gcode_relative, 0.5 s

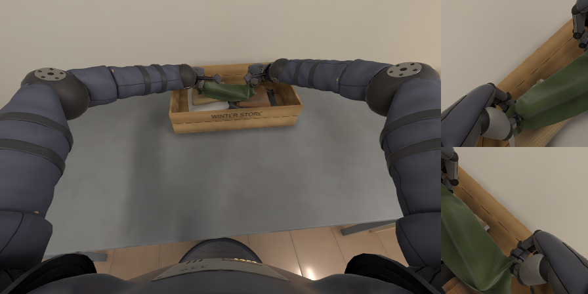R 787 -131 80, 28 9 -96, 91 29 29, 0, tips 14 47 121, 22 58 126, 4 55 125, -12 50 122, -27 52 109. L 764 84 80, 29 -3 -96, -95 8 -29, 0, tips 18 -46 121, 22 -61 125, 4 -58 125, -13 -54 122, -28 -56 110. Base. Head 0 55. Camera 123 0 551, 57 0 -82, 0 -100 0

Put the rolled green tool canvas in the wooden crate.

T1 G91 G1 X4.1 Y0.6 Z-17.0
T2 G91 G1 X3.1 Y0.5 Z-16.9
